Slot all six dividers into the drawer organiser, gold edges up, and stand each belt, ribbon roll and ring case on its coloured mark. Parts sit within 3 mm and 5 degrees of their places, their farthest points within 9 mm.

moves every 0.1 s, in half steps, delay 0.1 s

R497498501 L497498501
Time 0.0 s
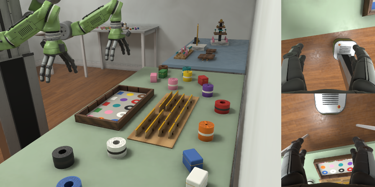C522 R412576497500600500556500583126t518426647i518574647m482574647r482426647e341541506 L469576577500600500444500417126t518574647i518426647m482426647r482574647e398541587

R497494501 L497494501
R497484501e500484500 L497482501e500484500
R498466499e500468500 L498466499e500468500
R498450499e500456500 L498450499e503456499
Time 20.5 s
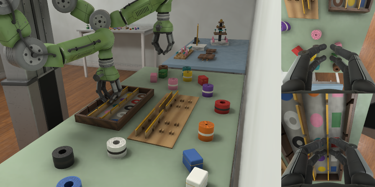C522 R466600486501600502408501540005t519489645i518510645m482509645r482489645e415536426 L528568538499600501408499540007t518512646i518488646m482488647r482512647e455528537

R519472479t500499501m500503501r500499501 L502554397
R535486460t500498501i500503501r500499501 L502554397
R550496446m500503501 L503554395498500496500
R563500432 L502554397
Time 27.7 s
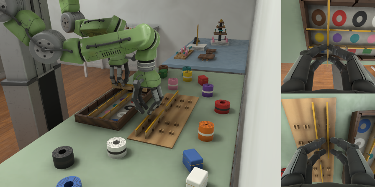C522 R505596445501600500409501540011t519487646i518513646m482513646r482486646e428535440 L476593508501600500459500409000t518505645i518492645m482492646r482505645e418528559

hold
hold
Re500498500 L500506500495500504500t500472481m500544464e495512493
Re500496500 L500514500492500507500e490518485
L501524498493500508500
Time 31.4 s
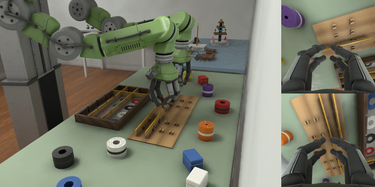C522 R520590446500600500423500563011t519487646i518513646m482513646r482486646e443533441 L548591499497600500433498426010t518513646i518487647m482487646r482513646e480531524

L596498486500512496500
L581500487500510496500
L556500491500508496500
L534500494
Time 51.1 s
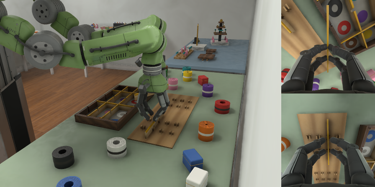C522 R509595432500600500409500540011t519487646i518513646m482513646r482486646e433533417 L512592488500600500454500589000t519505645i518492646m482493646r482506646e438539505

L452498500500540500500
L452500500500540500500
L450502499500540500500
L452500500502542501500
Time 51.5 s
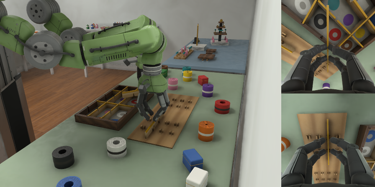C522 R510595433500600500409500540011t519487646i518513646m482513646r482486646e434533417 L503592488500600500482500598000t519505645i518492646m482493646r482506646e428542507

L452498500502542501500
L452498500499540502500
L450500499499540502500
L452500500500540500500
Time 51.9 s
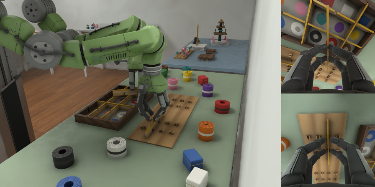C522 R510595432500600500409500540011t519487646i518513646m482513646r482486646e434533417 L493592488500600500511500599000t519505645i518492646m482493646r482506646e420544508

L453500498500540500500
L454500499500538500500
L463504499501532503500
L474506501501522503500
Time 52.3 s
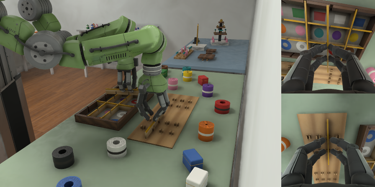C522 R509595433500600500409500540011t519487646i518513646m482513646r482486646e434533417 L484592488500600500537500593000t519505645i518492646m482493646r482506646e412545510

L487506499
L494502499500502500500
hold
hold
R497508501 L500506500498504499500
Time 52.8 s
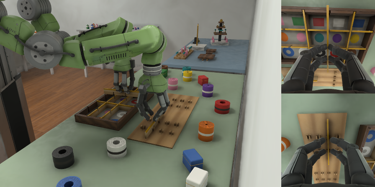C522 R510596433500600500409500540011t519487646i518513646m482513646r482486646e434533417 L483593487499600501541500591000t519505645i518492646m482493646r482506646e411545511

R499516502500502500500 L500514500499506497500i500543464
R499526502 L499524502
R500526500 L499532502
R498524499 L500534500
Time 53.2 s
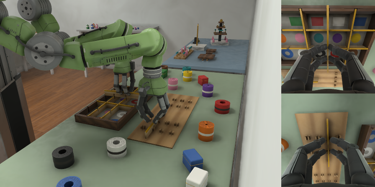C522 R510599433500600500409500541011t519487646i518513646m482513646r482486646e434535417 L483597487500600500543500590000t519505645i518492646m482493646r482506646e410547511

R498514499 L498532499
L500528500
R500500500 L500518500
hold
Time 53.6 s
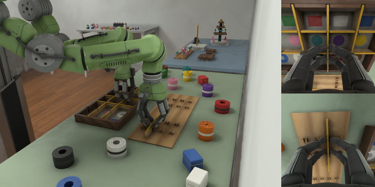C522 R510602433500600500409500541011t519487646i518513646m482513646r482486646e434535417 L483603488500600500543499590000t519505645i518492645m482493646r482506646e410547511

L498508499
hold
hold
hold
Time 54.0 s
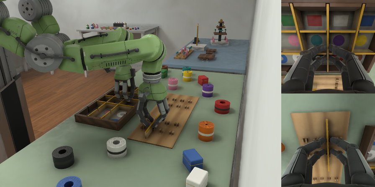C522 R509602433500600500409500541011t519487646i518513646m482513646r482486646e434535417 L483603488500600501543499590000t519505645i518492645m482493646r482506646e410547511

R500500500
R501502498
hold
R503500499
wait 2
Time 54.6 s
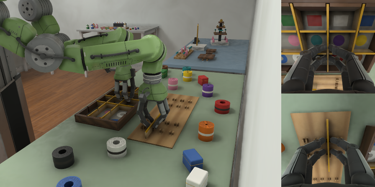C522 R510602432500600500409500541011t519487646i518513646m482513646r482486646e434535417 L483603488500600501543499590000t519505645i518492645m482493646r482506646e410548511

hold
R500502500t500504500i500495500m500495500r500504500 L498504499t500484491i500525486m500526486r500475486
L498502499t500499500i500501500m500501500r500499500
R500502500t500504500r500504500 Lt500501500i500499500m500499500r500501500
Rt500504500i500495500m500495500r500504500 L498502499t500501500i500499500m500499500r500501500
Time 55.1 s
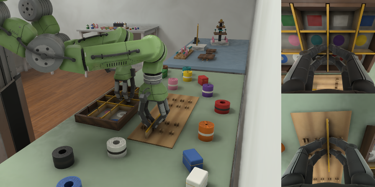C522 R510603432500600500409500541003t519490646i518509647m482509647r482490646e434536417 L483603488500600500543499590000t519507646i518491646m482491647r482508647e410547511

Rt500504500i500498500m500495500r500504500 Lt500501499i500499499m500499499r500501499
Rt500499500i500500499m500500499r500504500 L497494501t500502499i500499499m500498499r500502499
R497494501t500506497i500490495m500490495r500509496 L499474502t500510500i500491500m500491499r500510499
R496486500t500519489i500471483m500472483r500526484 L500452504500498500500t500517501i500484501m500484500r500516500
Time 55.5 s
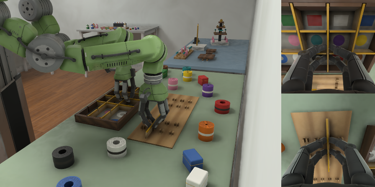C522 R510603432500600500409500541002t519491647i518509646m482509647r482492647e434535417 L483601488501600500543500590006t519510645i518488645m482489646r482511646e410547511

R494462503500494500500t500530481i500458470m500458469r500539470 L506446517500488500500t500519501i500481501m500482500r500519500
R487444506500486500500t500532478i500456465m500456464r500542466 L511454532500476500500i500487501m500487501r500514501e513494498
R476450514500476500500m500457465 L518474545500468500500i500494500
R466472519500466500500i500458466 L524490551500462500500
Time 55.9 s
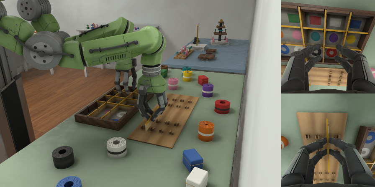C522 R508594434501600500405500533000t519493645i518506645m482506645r482493645e432533417 L486592493501600500530500595042t519529646i518471646m482472647r482529647e412546511

R462490522500460500500 L523498555500460500500r500501500
R462498522500458500500 L523498555500460500500m500499500
R462500522499458502500 L523498555500460500500
R461500524499458502500 L526500555501460498500
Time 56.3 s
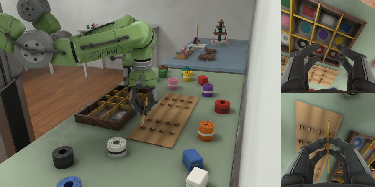C522 R500593438500600500400500504000t519493645i518506645m482506646r482493645e426532417 L491592504500600499502501600042t519529646i518471646m482471647r482530647e415545511

R461498524500460500500 L523500555501460498500
R462500522500460500500 L523500555503460499500
R462500522502458501500 L523498555500460500500
R462500522502458501500 L524498554500460500500
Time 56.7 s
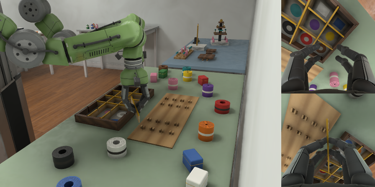C522 R493593443500600500403500475000t519493645i518506645m482506646r482493645e420531415 L496592516500600500474500596042t519529646i518471646m482471647r482530647e420544513

R462498522500460500500 L524498554501460498500
R461500524500460500500 L524498554501460498500
R462498522500458500500 L523498555500460500500
R462500522500458500500 L523498555500460500500
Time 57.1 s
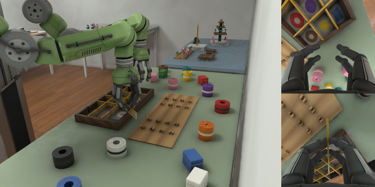C522 R485593448500600500415500448000t519493645i518506645m482506646r482493645e416530413 L501592527500600499447501585042t519529646i518471646m482471647r482530647e426542515

R462500522500460500500 L523498555503460499500
R462500522502460501500 L522498554503460499500
R460498521502458501500 L524498554501460498500
R462498522500458500500 L524498554501460498500
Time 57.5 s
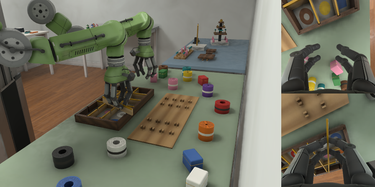C522 R478592452500600500433500426000t519493645i518506645m482506646r482493645e412529411 L506592538500600500425500567042t519529646i518471646m482471647r482530647e432540519

R462500522499460502500 L523498555500460500500
R463502520499462502500 L522500554500460500500
R470504515502470501500 L523500555501460498500
R480506511502478501500 L524498554501460498500
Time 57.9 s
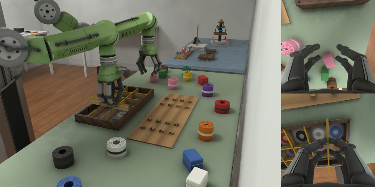C522 R471593456500600500455500411000t519493645i518506645m482506646r482493645e410529409 L512592550500600500410500543042t519529646i518471646m482471647r482530647e439537524

R488504505 L523496553501460498500
L522496550500462500500
L518498541500470500500
L512498528503480499500
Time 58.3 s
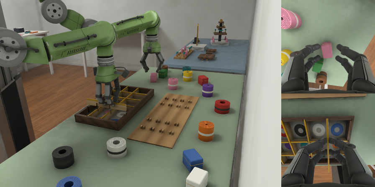C522 R469593457499600500459500409000t519493645i518506645m482506646r482493645e410529408 L516592560500600499402500518042t519529646i518471646m482471647r482530647e446534529

R498500499
hold
L497498498500500500500
hold
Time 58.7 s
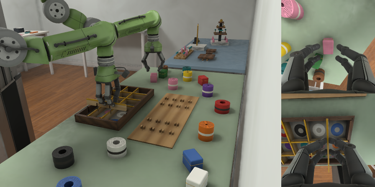C522 R469594457499600500459500409000t519493645i518506645m482506646r482493645e410529408 L517592562500600501401500514042t519529646i518471646m482471647r482530647e447533530

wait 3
L499498497
hold
hold
L498498496
hold
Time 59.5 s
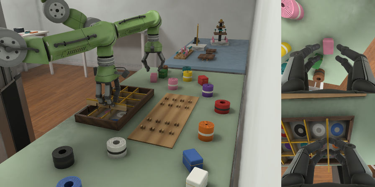C522 R469594457499600500459500409000t519493645i518506645m482506646r482493645e410529408 L517592562500600500401500514042t519529646i518471646m482471647r482530647e447533530

hold
R498506499 L498508499500496500500
R497514498499500497500i500458467m500458466r500542465 L498520499500494500500
R497526498 L497530498500494500500
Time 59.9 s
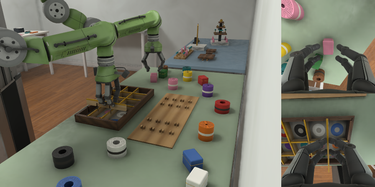C522 R469595457499600500459500409000t519493645i518506645m482506646r482493645e410529408 L517593561500600500401500512042t519529646i518471646m482471647r482530647e447534530

R498532499 L498532499
R498534499 L498526499
R497534498 L498516499
R497528498
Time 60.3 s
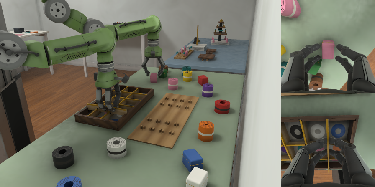C522 R469600457500600500459500409000t519493645i518506645m482506645r482494645e410532408 L517599561500600500401500510042t519529646i518471646m482471647r482530647e447535530

R497520498
R498512499 L498498499
hold
hold
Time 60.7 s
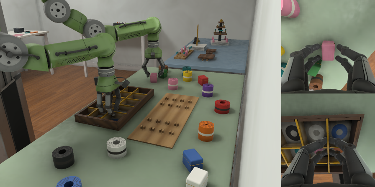C522 R469603457501600500459500409000t519494645i518506645m482507645r482494645e410532408 L517600561500600500401500511042t519529646i518471646m482471647r482530647e447535530

hold
hold
hold
R498504496t500517491i500476487m500475486r500524486 L498500499t500496500i500504500m500505500r500495500
R498500496t500499500i500499500m500499500r500501500 L498502499
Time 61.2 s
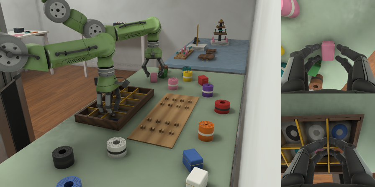C522 R469603457501600500459500409000t519494645i518506645m482507645r482494645e410532408 L517600561500600500401500510042t519529646i518471646m482471647r482530647e447535530

Ri500501500m500501500r500499500 Lt500496500i500504500m500505500r500495500
Rt500499500i500501500m500501500r500499500 Lt500496500i500504500m500505500r500495500
R498500499t500499499i500501499m500501499r500499499 L499498497t500496500i500504500m500505500r500495500
R498494499t500498500i500502500m500502500r500499500 L499496497t499500500i500501500m500502499r500499499
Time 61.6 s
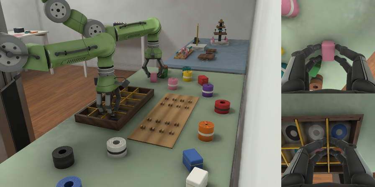C522 R469603457500600500459500409002t519491646i518509646m482509646r482491646e410532408 L517600561500600500401500510034t519525646i518475646m482475647r482525647e446535530

R499472497t500490500i500510500m500510500r500491500 L498484496t500495499i500508498m500509497r500491497
R502450492500504500500t500484501i500516501m500516501r500483501 L496468495t500490497i500516495m500517494r500484495
R514444476500512500500t500482501i500518501m500518501r500481501e496492502 L487450483500502500500t500486495i500520493m500521492r500479493
R528452456500522500500e496504507 L476440465498504499500m500520493
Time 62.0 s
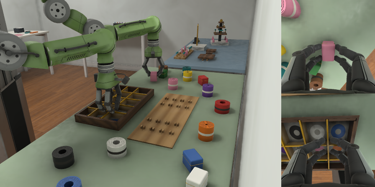C522 R470597456500600500457500409025t519479646i518519646m482519646r482481646e409530408 L517596561500600500401500511031t518524646i518477646m482477646r482524646e445534529

R541472438500532500500m500507500r500493500e499504506 L458456441500506500500e458520469
R547490428500538500500e503502515 L447478420500506500500
R550500422500540500500e511506518 L436496407499508502500
R554496423500542500500 L435496402499508502500
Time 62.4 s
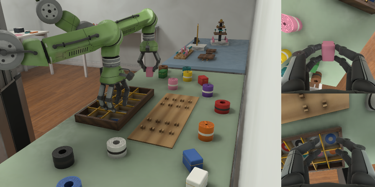C522 R478592444500600500438500422043t519470647i518529647m482529647r482471646e409531411 L508589548501600501401501515030t518523646i518477646m482477646r482523646e434538521

R551500423498542499500 L431502400499508502500e425518461
R551500423498540499500 L431502400499508502500e425516466
R550500422498540499500 L431502400497508501500e426510473
R551498423498540499500 L431500400497510501500e427502478
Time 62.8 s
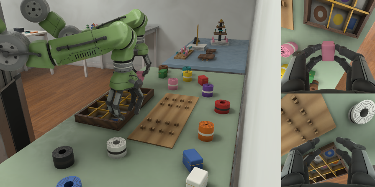C522 R489592428500600501418500443043t519470647i518529647m482529647r482470646e415532414 L495589528501600501402500520030t518523646i518477646m482477646r482523646e418541514

R550500422498540499500 L431502400499510502500e431500488
R550500422498540499500 L431502400499508502500
R550500422498542499500 L431502400497508501500
R549498424498542499500 L431500400497508501500
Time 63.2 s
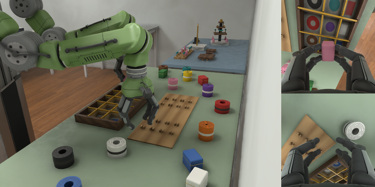C522 R500592412500600501405500468043t519470647i518529647m482529647r482470646e425533414 L481589508501600501404500526030t518523646i518477646m482477646r482523646e404540512

R549498424498540499500 L431500400497510501500
R549498424498540499500 L431500400498510503500
R547498423500540500500 L431502400498508503500
R547498423500540500500 L431502400497508501500
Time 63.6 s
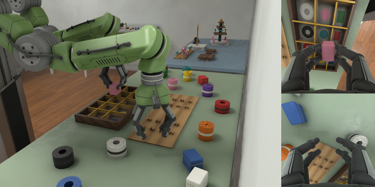C522 R510592397500600501400500497043t519470647i518529647m482529647r482470646e436532410 L468589488500600501405500533030t518523646i518477646m482477646r482523646e397538517

R548498421498540499500 L428502400497508501500
R548498421498540499500 L430500401497508501500e514498515
R547498423498540499500e534496481 L437500410499508502500e523502504
R546498425498540499500e557480461 L446500422499508502500e523502497
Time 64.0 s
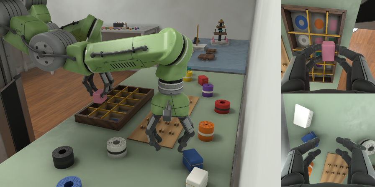C522 R520592380499600501403499525043t519470647i518529647m482529647r482470646e449531403 L455589468501600501407501538030t518523646i518477646m482477646r482523646e399537520

R546496425498540499500 L459502444
R545496427498538499500 L472508465496502502500
R533498443498530499500 L486508485
R522496462498520499500
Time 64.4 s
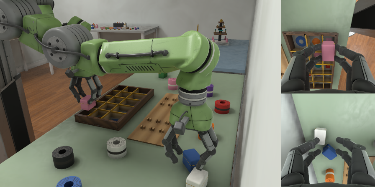C522 R530592365499600501414499551043t519470647i518529647m482529647r482470646e460526395 L448590458500600500409500540030t518523646i518477646m482477646r482523646e402537519

R507498483498510499500
R500498496
hold
hold
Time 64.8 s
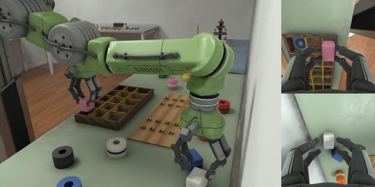C522 R532592361500600500417500556043t519470647i518529647m482529647r482470646e462525393 L448590458500600500409500540030t518523646i518477646m482477646r482523646e401537519

hold
hold
R498498503
hold
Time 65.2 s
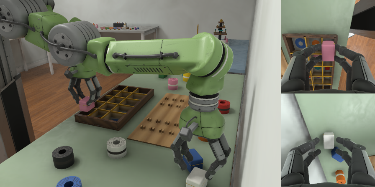C522 R532592362500600500417500556043t519470647i518529647m482529647r482470646e462525393 L448590458500600500409500540030t518523646i518477646m482477646r482523646e402537519

R495496504
R496496502
hold
hold
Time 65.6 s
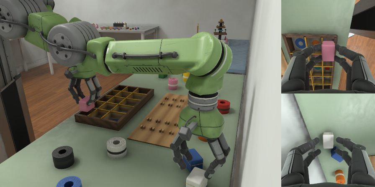C522 R532592362500600500417500556043t519470647i518529647m482529647r482470646e462525394 L448590458500600499409500540030t518523646i518477646m482477646r482523646e402537519

R498510503500502500500 L496504502501502498500
R499522506501504498500 L496512502
R499532506 L496522502
R498532503 L499528502
R497526501 L499532502
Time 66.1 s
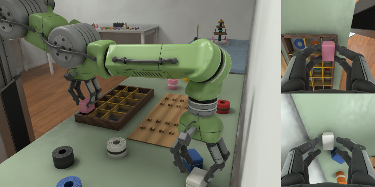C522 R532597362500600501418500557043t519470647i518529647m482529647r482470646e462527394 L447593458500600500409500541030t518523646i518477646m482477646r482523646e401539519

R499514502 L498530503
R497506501 L496520502
L496512502
hold
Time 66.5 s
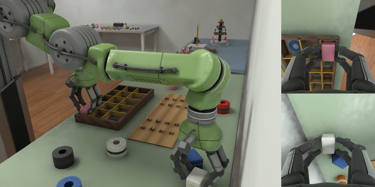C522 R532600362500600501418500557043t519470647i518529647m482529647r482470646e462528394 L447599458500600500409500541030t518523646i518477646m482477646r482523646e401540520

R499496502
L499500502i499519494m499519494r499481494
hold
Rt500503500i500496500m500497500r500502500 Lt500490497i499514496m499515496r499485496
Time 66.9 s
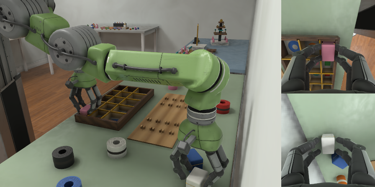C522 R532600362500600501418500557043t519470647i518529647m482529647r482470646e462528394 L447599458500600500409500541030t518523646i518477646m482477646r482523646e401540520

R497500501t500505500i500494500m500495500r500505500 Lt500497499i500505499m500505499r500495499
Rt500505500m500495500 L497498501t500501500i500499500m500499500r500501500
Rt500505500i500494500m500495500r500504500 Lt500501500i500499500m500499500r500501500
Rt500501500i500499499m500495500r500504500 Lt500502500i500498500m500498500r500502500
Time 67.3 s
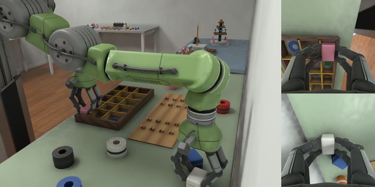C522 R532600362500600501418500557034t519475647i518524647m482525647r482474646e462528394 L447599458500600500409500541034t518525646i518475646m482475647r482525647e401540520

Rt500501500i500497499m500498500r500501500 L499498502t500502500i500498500m500498500r500502500
R499496502t500506498i500490497m500491497r500508498 L499494502t500506500i500494500m500494500r500506500
R499482502t500512496i500482494m500484494r500516495 L500476504500502500500t500506500i500494500m500494500r500506500
R498462503t500516495i500478493m500480493r500521493 L502458508500504500500
R495436504i500480493 L516458523500512500500m500497500
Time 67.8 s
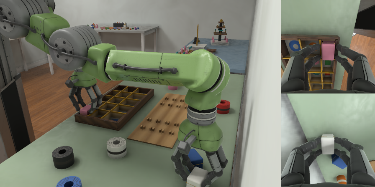C522 R532598362500600501418500558031t519475646i518522646m482523646r482476646e461527394 L448596458500600500409500542045t518531646i518469647m482470647r482531647e401539520

R493420508 L530470543500522500500
R488432521499496502500t500514495 L546484564501532498500i500499500r500501500
R479456541499492502500 L555494573501538498500
R466482566499488502500 L559500578503540499500
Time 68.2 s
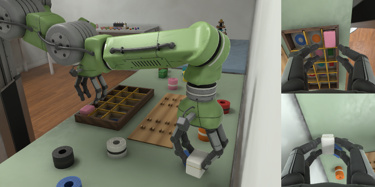C522 R531585365500600500417500556031t519476646i518523646m482523646r482476646e458525396 L455591468500600500418500557048t518532646i518468647m482468647r482532647e398539519

R455492585500486500500 L560500576503540499500
R445498598502484501500 L560498576501540498500
R442500603502482501500 L559500578501540498500
R440500604502482501500 L559500578501540498500
